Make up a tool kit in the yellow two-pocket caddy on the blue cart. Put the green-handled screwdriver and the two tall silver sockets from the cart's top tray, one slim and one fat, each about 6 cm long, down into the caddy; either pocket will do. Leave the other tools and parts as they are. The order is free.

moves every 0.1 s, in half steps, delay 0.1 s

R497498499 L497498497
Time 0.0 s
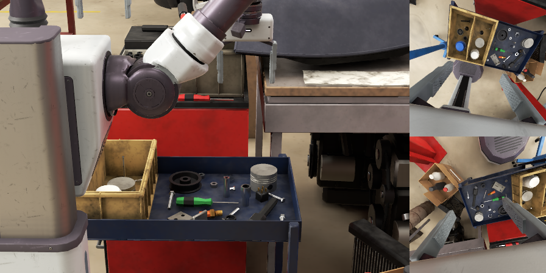C524 R523630612500600500400500503104e536543552 L439603652500600500600500497104e399536589

R499498498
R503498497503500501500
R509500497503502503500
R520502496506502504500
R527506493506502506500e521518476
R534510493510502509500e526524470
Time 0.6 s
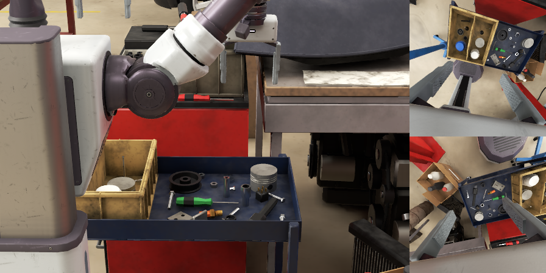C524 R525631612497600502400497504104e539545550 L439602652500600500600500497104e399536589

R539514491510502511500e533534466
R543520490513500513500e538546462
R545528489513500515500e542554461
R544538492514498516500e542562463
R539552491515496518500
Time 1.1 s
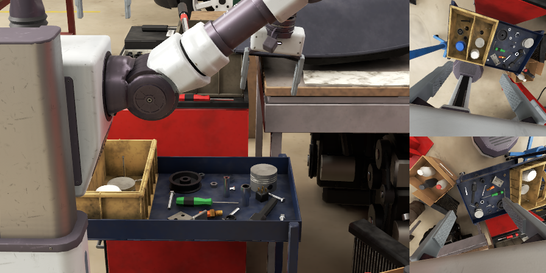C524 R536636610486598512401485504104e548556539 L439602652500600500600500497104e399536589

R534564493515494518500 L497500499
R525574498516490516500e542590480
R512584504516486516500e540600493
R497592511514482516500e536604507
R483598518514478516500e530606520
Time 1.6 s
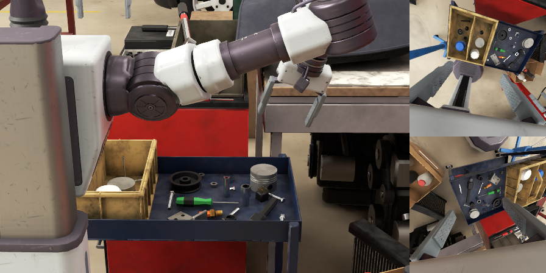C524 R545654610468592523405468493104e559578532 L439603652500600500600500497104e399536590

R469600527515474514500e523606532
R455598534514468510500e515600552
R442594541515464506500e510592566
R432590544514460504500e501586573
R428578550515458499500e496570583
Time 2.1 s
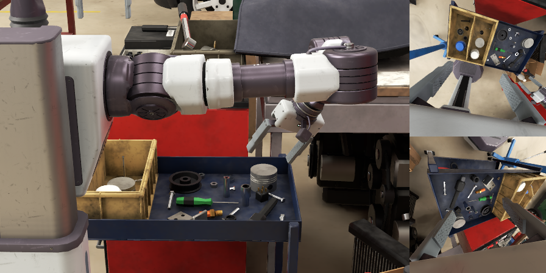C524 R536681618450583523416459464104e565605542 L439603652500600500600500497104e399537590

R429572547513456496500e489552592
R432558550516452490500e481538595
R439550546515452487500e476526599
R447542543514452485500e471512596
R460532543513454483500e468498593
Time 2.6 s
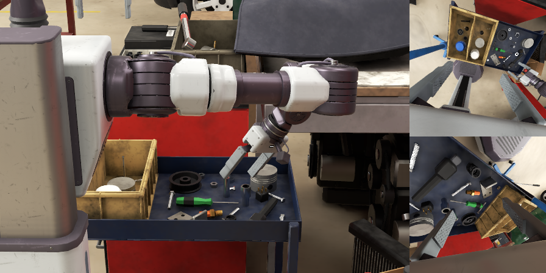C524 R518699631446583511438470427104e561618565 L439603653500600500600500497104e399536589

R472522543514456478500e467488585
R482512542514458478500e466482575
R492506539511460477500e463476573
R499500536511466477500e468474561
R505496532510470480500e469470553
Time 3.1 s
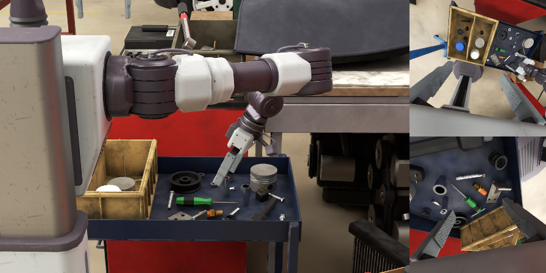C524 R511705643459591501470488405104e552614586 L439602653500600500600500497104e399536589

R510492528508474480500e470470544
R511490526507478483500e475474540
R511492520506482485500e478482529
R507490515505488490500
R504494507502492493500
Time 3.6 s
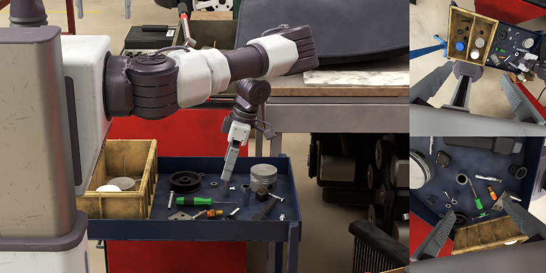C524 R513704651474597501491498400104e545607596 L439603653500600500600500497104e399536589

R503496501
hold
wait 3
R497496497
hold
R497496497
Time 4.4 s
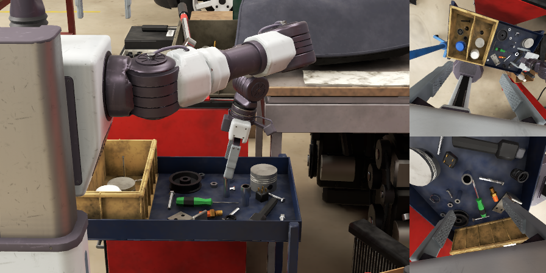C524 R514703652477597501495499400104e544606598 L439603653500600500600500497104e399536589

hold
hold
R497512499502500499460
R497526499502500499460
R499534498500500500460
R499534498500500500460
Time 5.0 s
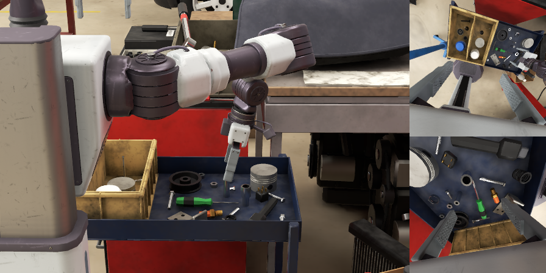C524 R514707652477597501495500400095e544608598 L439603652500600500600500497104e399536589

R499534498500498500460
R499534498500498500460
R497536499500500500460
R498536501502500499460
R500536500502500499467
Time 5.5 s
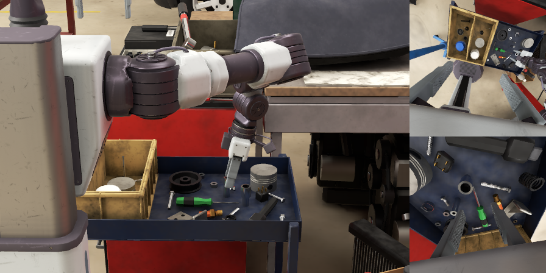C524 R514717652476597501496499400050e542613600 L439603653500600500600500497104e399536589

R499534498
R497536499
R499540498499498498500
R499542498
R497540499
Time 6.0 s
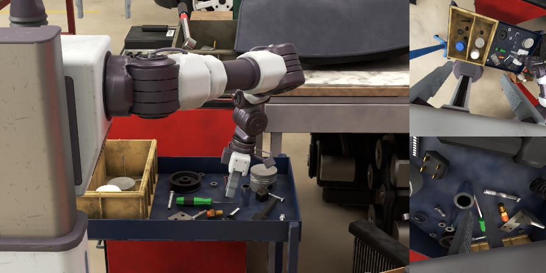C524 R514728652477597500497499400022e539620602 L439603652500600500600500497104e399536589

R499532498e484520510
R499524498502500499478e488514508
R497514499
R497508499
hold
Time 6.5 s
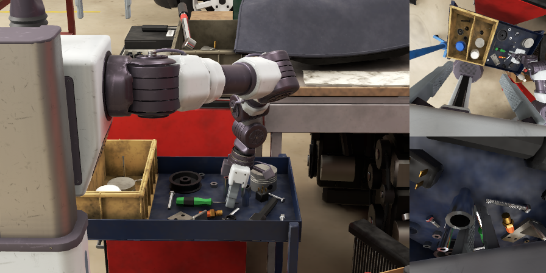C524 R514736652477597501497500400006e536625604 L439603653500600500600500497104e399536589

hold
R499498498
hold
hold
hold
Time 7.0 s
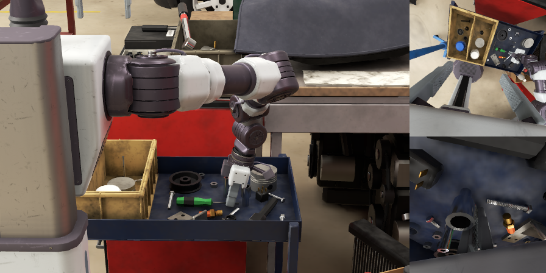C524 R514736652477597501497500400004e536625604 L439603653500600500600500497104e399536589

R499478498 L487498498500494500500
R499458496 L476496498500486500500
R497438499 L461492498500478500500
R497428497500498500500 L449488498502472499500
R496422499499486498500 L439488500502468499500
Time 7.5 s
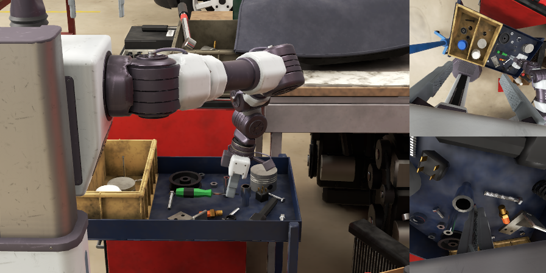C524 R514727652477597501497501400004e539620602 L434602653500600500600500509104e397535589

R493426498501472496500 L439488500500466500500
R493424498500464494500 L441490501500466500500
R493422498500462494500e488444515 L448492501500468500500
R489422499500462494500e484446516 L460492499500476500500
R485428501502462493500e484450514 L472494497500484500500
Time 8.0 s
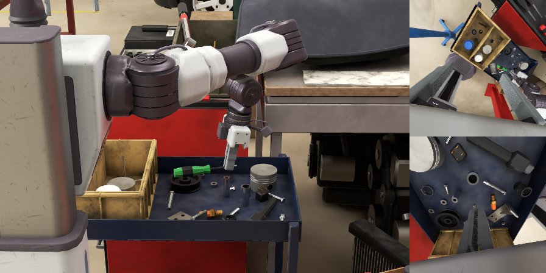C524 R513707652482598497524501403004e540607602 L419599653500600500593500538104e387531587

R478438503502460493500e473454522 L484496497
R470448506500462494500e470462525
R459460510500462494500
R449470513502462493500
R441480513502462493500
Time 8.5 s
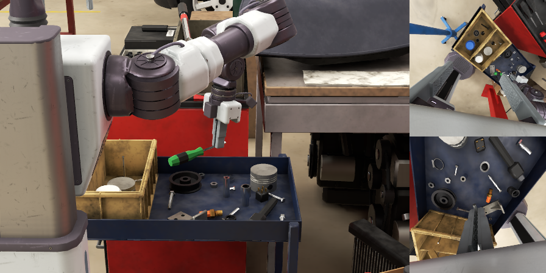C524 R505693654491599493557500418004e534595607 L417599653500600500591500542104e386531587

R436488515503464495500
R430494517501464496500
R426498519500462494500
R426500519502462493500
R427500520504464492500
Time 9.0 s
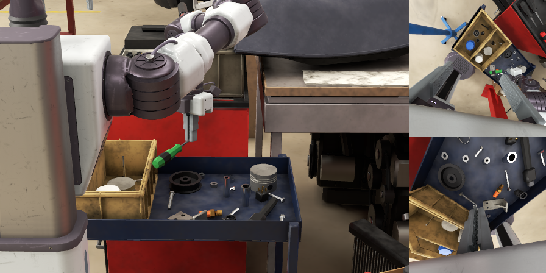C524 R488691659499600493582497443004e519592617 L417599653500600500591500542104e386531587

R425500521503464495500e419494536
R425500521503462495500
R425500521502462493500
R426502519502462493500
R429502520503464495500
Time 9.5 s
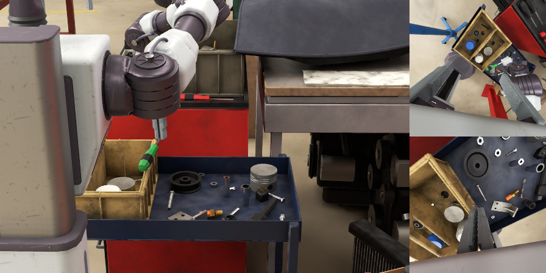C524 R468692664507600496596492474004e499591625 L417599653500600500591500542104e386531587

R434502518503468495500
R449500513503474495500
R466500507501482497500
R484498503
R496500499500498500500
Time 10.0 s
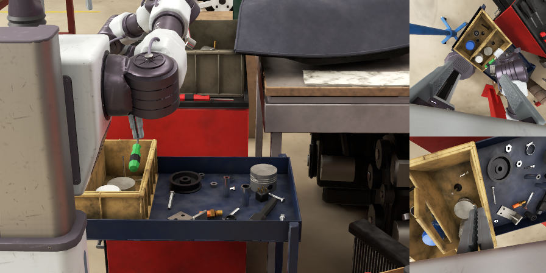C524 R454693668511599500599489497004e482591628 L416599653500600500591500542104e386531587

hold
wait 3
L499498496
L498498494
R499496498499500498500
hold
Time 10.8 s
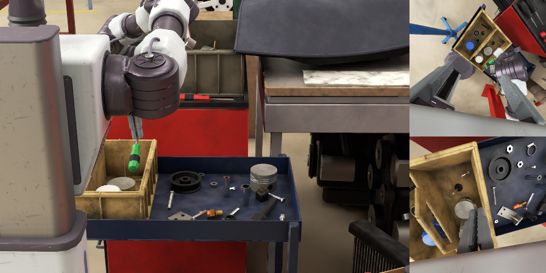C524 R454693668511599500599489498004e481592628 L417599653500600500591500542104e386531587

hold
hold
R499516496
R497536497
R497558497
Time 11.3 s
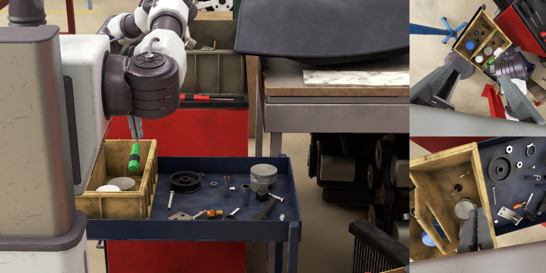C524 R454694669512599500599488498004e480592628 L417599653500600500591500542104e385531587

R499570498e492568507
R503574497e494568506
R503568497
R503560497
R501554497e492558496
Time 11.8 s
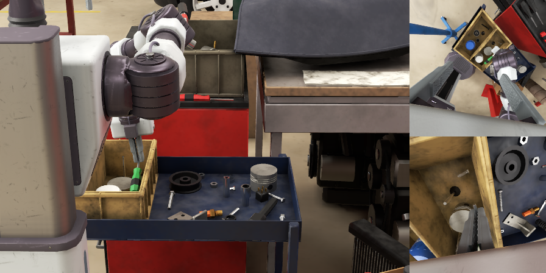C524 R454712668512599499599488497004e478607630 L417599653500600500591500542104e386531587

R501544497
R501534497
R499528498
R499522498
R501512497
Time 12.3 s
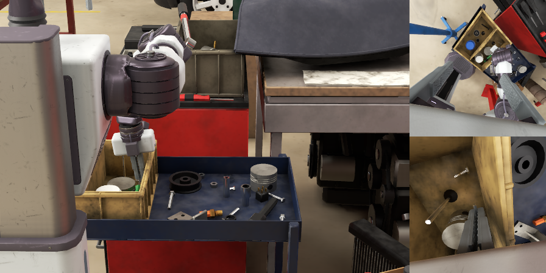C524 R455725669512599500599488498004e476618629 L417599653500600500591500542104e385531587

R501502497500500500510
R499498498500500500509
hold
hold
hold
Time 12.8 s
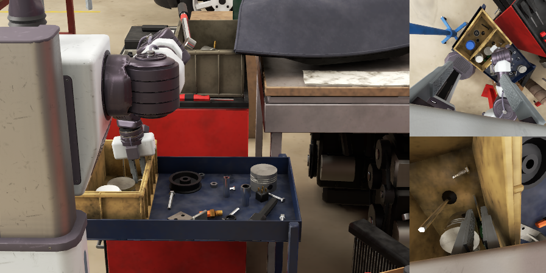C524 R455726669512599499599488498015e476619629 L416599653500600500591500542104e385531587

hold
hold
hold
R501498497
R503498497
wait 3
R499480498
R499458498
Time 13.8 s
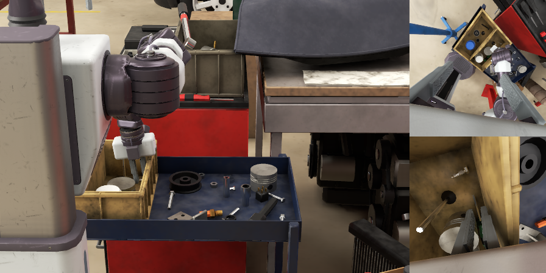C524 R455726668512599499599488498015e476619629 L417599653500600500591500542104e385531587

R501432497
R501412496
R499398496500502500500
R503396495501506502533
R516406492501516502500
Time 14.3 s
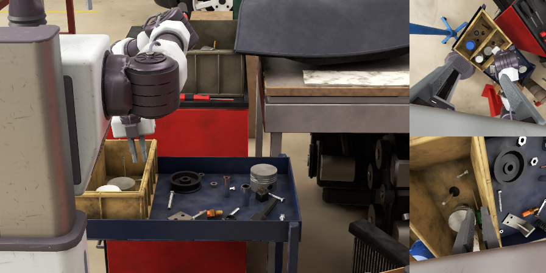C524 R455707668512599500599488497015e481605630 L417599653500600500591500542104e385531587

R535422490501526504500
R564458483499530504500
R589494476499530504500
R602512472501530504500
R601514474501528504500e590504468
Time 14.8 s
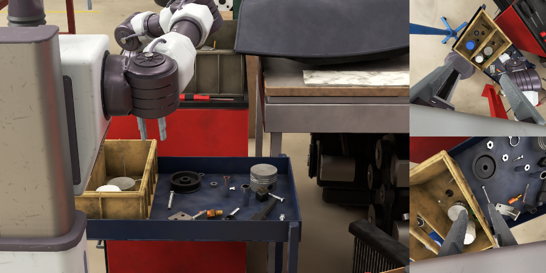C524 R468692666509600499597491476047e498596626 L416599653500600500591500542104e385531587

R599512475501528504500
R599512475501528504500
R600516473501528504500
R599520473501528504500
R599522475501528504500
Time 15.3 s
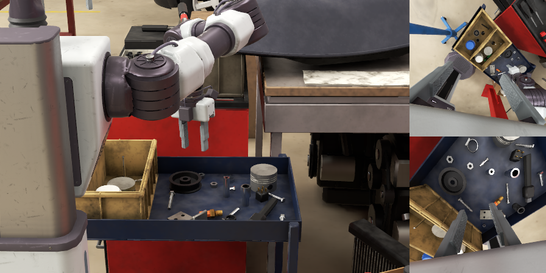C524 R495697660504600499587496451048e522598616 L417599653500600500591500542104e386531587

R597524476503528503500
R593528475503526501500
R582528479501524502500
R562522483501518502500
R540516489501512502500e515510487
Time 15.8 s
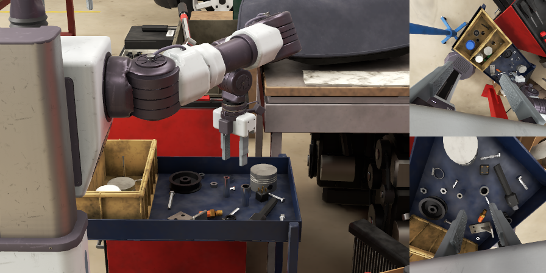C524 R520704654501600499573499431048e538604604 L417599653500600500591500542104e386531587

R520506496502506499500e503502497
R504500499502502499500
hold
hold
hold
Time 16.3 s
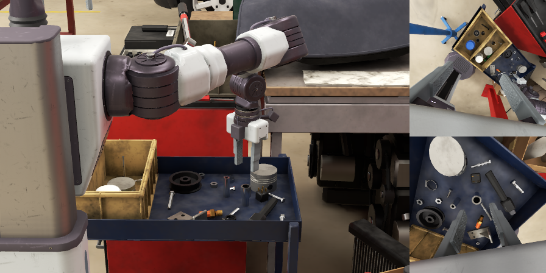C524 R526706653500600500568500427048e540605602 L417599653500600500591500542104e385531587

hold
R497496499
hold
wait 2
R497512499
R498528501
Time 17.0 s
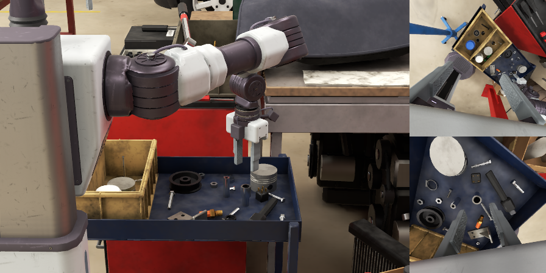C524 R526707653500600500568500427048e540605602 L417599653500600500591500542104e385531587

R499542503
R499550503
R498550501
R497544499
R497536499
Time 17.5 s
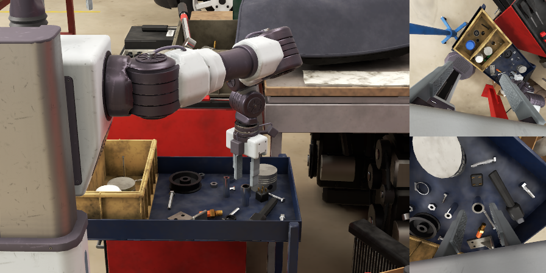C524 R526719654500600500568500427048e538612605 L417599653500600500591500542104e385531587

R499528498
R499522496
R497516499
R497510499
hold
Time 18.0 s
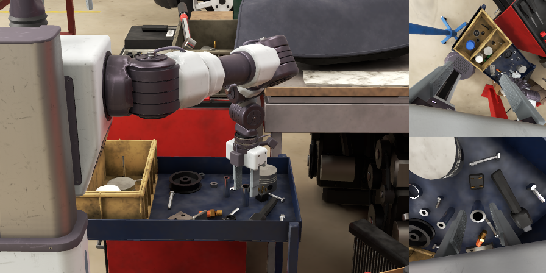C524 R526726654500600500568500427048e536617606 L417599653500600500591500542104e385531587

hold
R499496498500500500466
hold
hold
hold
hold
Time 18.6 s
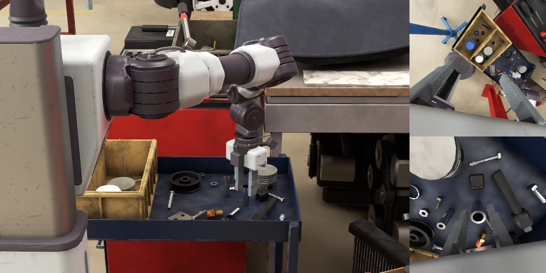C524 R526726654500600500568500427033e536617606 L417599653500600500591500542104e385531587

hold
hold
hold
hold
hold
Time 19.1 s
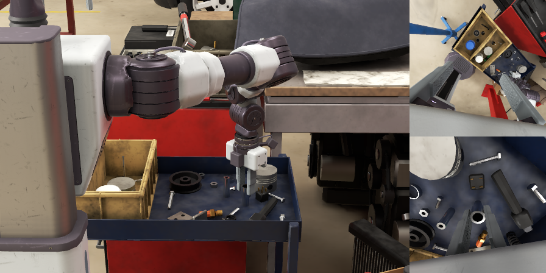C524 R526726654500600500568500427025e536617606 L417599653500600500591500542104e385531587

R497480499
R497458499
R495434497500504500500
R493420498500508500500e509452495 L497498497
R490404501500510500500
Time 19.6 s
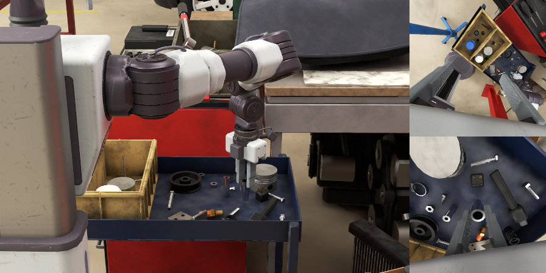C524 R526719654500600500568500426027e538612604 L417599653500600500591500542104e385531587

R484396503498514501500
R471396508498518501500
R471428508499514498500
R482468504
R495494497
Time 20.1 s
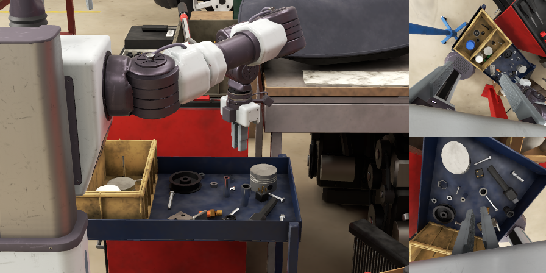C524 R521695656500600501558501419014e539599603 L417599653500600500591500542104e385531587

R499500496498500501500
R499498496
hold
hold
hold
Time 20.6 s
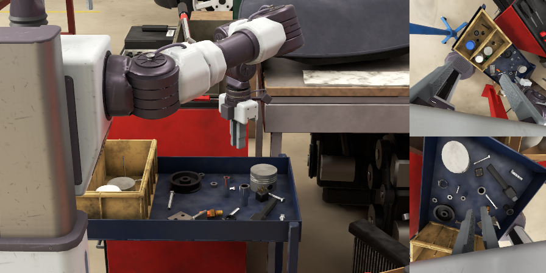C524 R520694656500600500558500418014e538599603 L417599653500600500591500542104e385531587

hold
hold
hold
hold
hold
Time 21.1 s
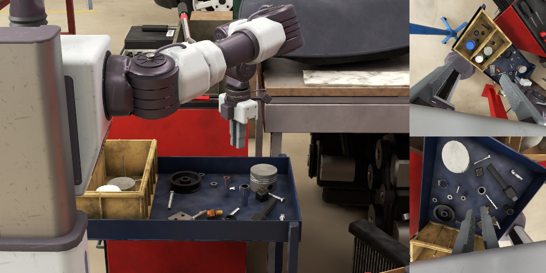C524 R520694656500600500558500418014e538599603 L417599653500600500591500542104e385531587

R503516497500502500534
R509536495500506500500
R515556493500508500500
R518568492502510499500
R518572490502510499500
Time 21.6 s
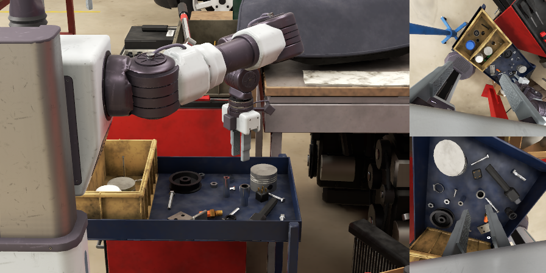C524 R523705655500600500553500415041e539606604 L417599653500600500591500542104e385531587

R515568493502508499500
R507560496
R501552497
R499544498500500500500
R497536499
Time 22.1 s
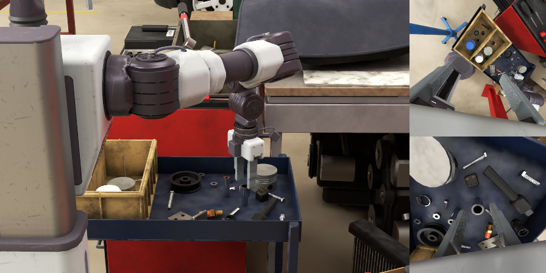C524 R526720654500600500550500414048e538614604 L417599653500600500591500542104e385531587

R497530497
R499522498
R499512498
hold
hold
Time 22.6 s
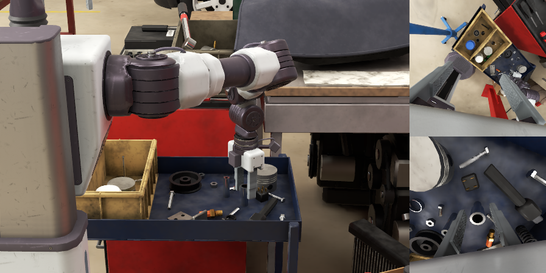C524 R526727654500600500550500414048e536619606 L417599653500600500591500542104e385531587

R497496499500500500466
hold
hold
hold
hold
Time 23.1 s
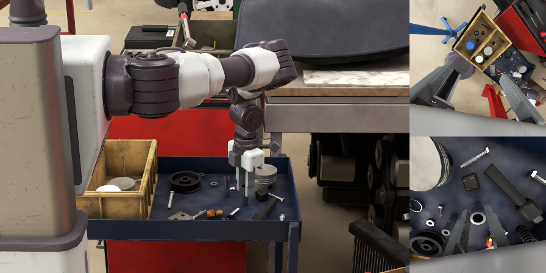C524 R526727654500600500550500414027e536619606 L417599653500600500591500542104e385531587

hold
hold
hold
hold
hold
R497480499
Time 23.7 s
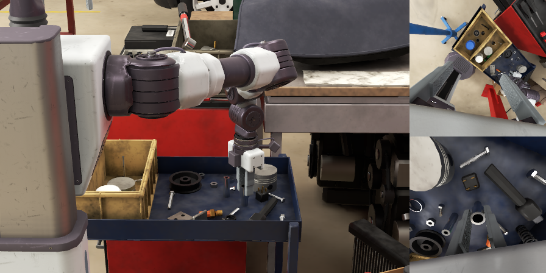C524 R526727654500600500550500414026e536619606 L417599653500600500591500542104e385531587

R497458499
R496434499502502499500e510460499
R493420498500504500500e509452497
R489404499500506500500e509446495
R484396501500508500500
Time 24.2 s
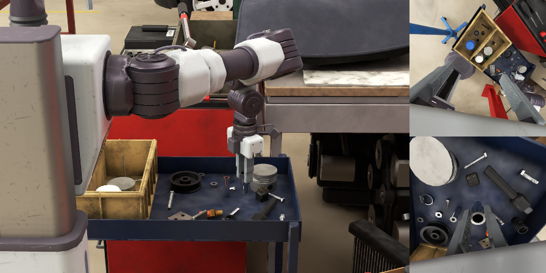C524 R525715654500600501549501413026e539611604 L417599653500600500591500542104e385531587

R473394507500510500500
R456406513498510501500e477448518
R434426522497510499500e457450536
R412452527497510499500e444466546
R401476531500510500500
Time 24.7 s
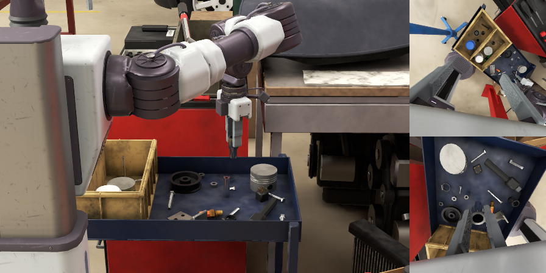C524 R516691657500600500542500409026e536597605 L417599653500600500591500542104e385531587

R397492533500510500500
R397500533500510500500e421494554
R395502533500508500500e412492553
R395498533502508499500e416500545
R395500533503508501500e413508542
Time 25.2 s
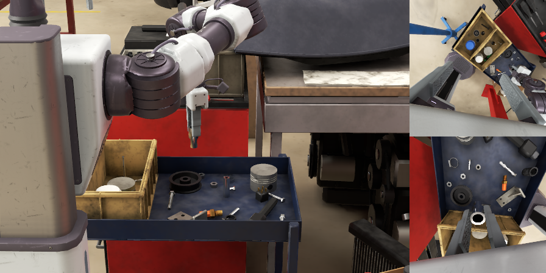C524 R489688666500600500533500406026e517593618 L417599653500600500591500542104e386531587

R397500533501508502500e409510537
R399502532500508500500
R403504531500508500500
R408502529502508499500
R429502522502506499500
